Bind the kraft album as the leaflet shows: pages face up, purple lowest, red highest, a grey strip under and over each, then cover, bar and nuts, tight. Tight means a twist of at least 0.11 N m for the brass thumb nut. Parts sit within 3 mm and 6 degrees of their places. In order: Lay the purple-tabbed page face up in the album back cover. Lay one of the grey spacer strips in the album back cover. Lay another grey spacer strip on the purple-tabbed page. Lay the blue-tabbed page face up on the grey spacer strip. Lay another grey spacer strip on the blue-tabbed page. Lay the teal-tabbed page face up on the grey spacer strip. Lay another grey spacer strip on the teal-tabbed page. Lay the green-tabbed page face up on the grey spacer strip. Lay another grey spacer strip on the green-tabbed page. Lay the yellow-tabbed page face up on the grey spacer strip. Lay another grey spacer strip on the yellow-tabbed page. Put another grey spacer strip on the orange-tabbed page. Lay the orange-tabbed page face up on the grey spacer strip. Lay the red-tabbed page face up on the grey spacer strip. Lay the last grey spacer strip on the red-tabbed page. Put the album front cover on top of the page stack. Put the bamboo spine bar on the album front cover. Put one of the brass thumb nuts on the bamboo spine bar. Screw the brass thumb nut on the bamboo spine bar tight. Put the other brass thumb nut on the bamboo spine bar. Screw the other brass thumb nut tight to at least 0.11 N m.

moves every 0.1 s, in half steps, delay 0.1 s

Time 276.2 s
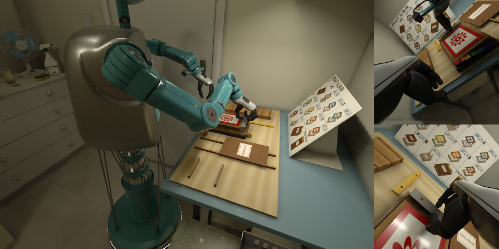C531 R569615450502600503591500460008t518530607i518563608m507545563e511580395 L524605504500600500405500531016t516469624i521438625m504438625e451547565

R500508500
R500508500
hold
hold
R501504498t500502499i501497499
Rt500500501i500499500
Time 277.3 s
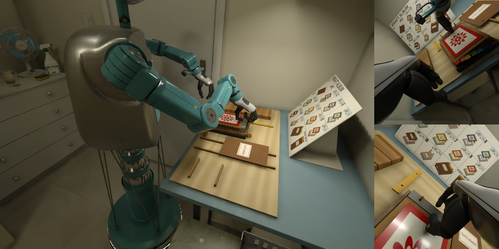C531 R569617450502600503591500460012t517528607i518565608m507545563e510580395 L524605504500600500405500531016t516469624i521438625m504438625e451547565

Rt499490501i499510500m500500506
Rt499495500i499505500m500500506
Rt499499499
Rt500499499m500500503
Rt501500500
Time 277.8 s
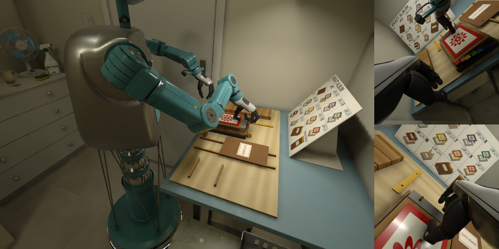C531 R569617450502600503591500460029t515517607i516577608m507544573e510580395 L524605504500600500405500531016t516469624i521438625m504438625e451547565

hold
hold
R500496500
R500486500
R501474498500498500500
R501462494500494500500
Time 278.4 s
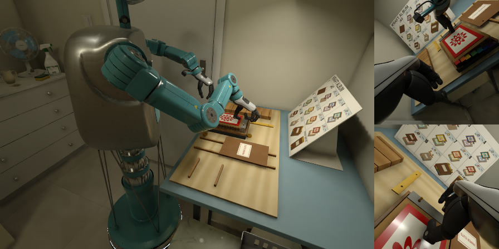C531 R569614450502600503592500460029t516517607i516577608m507544574e511580394 L524605504500600500405500531016t516469624i521438625m504438625e451547565

R508466480500480500500
R515480463498462499500
R520496447498450499500
R521500441500444500500e508500396
R522500439500440500500
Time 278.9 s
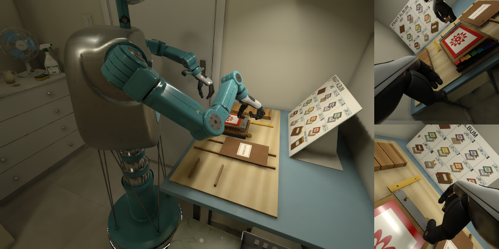C531 R573610441501600503599499488029t516517607i516577608m507544574e513580383 L524605504500600500405500531016t516469624i521438625m504438625e451547565

R522500439498440499500
R522500439500440500500
R522500439500440500500
R522500439500440500500
R522500439498442499500
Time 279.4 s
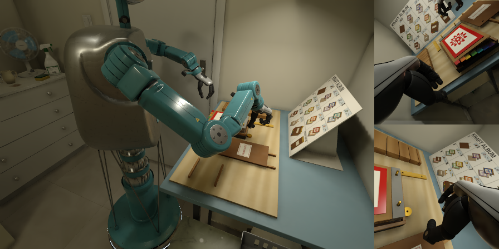C531 R578610426500600502591499541029t516517607i516577608m507544574e513577359 L524605504500600500405500531016t516469624i521438625m504438625e451547565

R522500439498440499500
R521500441500440500500
R522500439499440502500
R522498439500440500500
R520508443498442499500
